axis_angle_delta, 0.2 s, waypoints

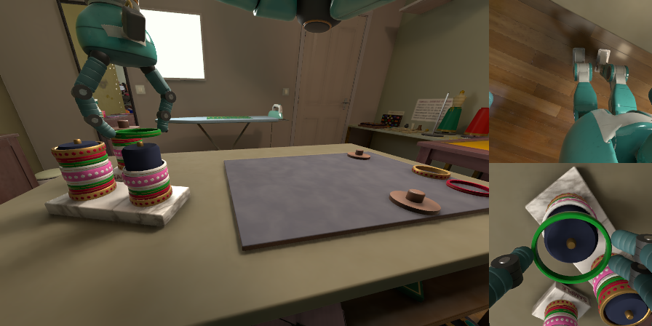R 504 -59 159, -1 2 -100, -25 97 2, 63, tips 0 -39 146, 12 41 146, -12 40 147. L 328 179 304, 0 0 -100, 0 -100 0, 126, tips 0 75 145, 12 -74 147, -12 -74 147. Base. Head -34 20. Camera 181 -52 192, 78 -53 -34, -56 -83 0

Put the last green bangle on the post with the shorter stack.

right position: 0.2 0.0 -1.2; gripper: 6.0; thumb: 0.0 0.2 0.0; index: 0.0 -0.1 0.0; middle: 0.0 -0.2 0.0
left position: 0.0 0.0 0.0; rotation: 0.15 0.99 -0.06 0.9
base: 0.0 0.0 0.0
head: 0.2 -0.1
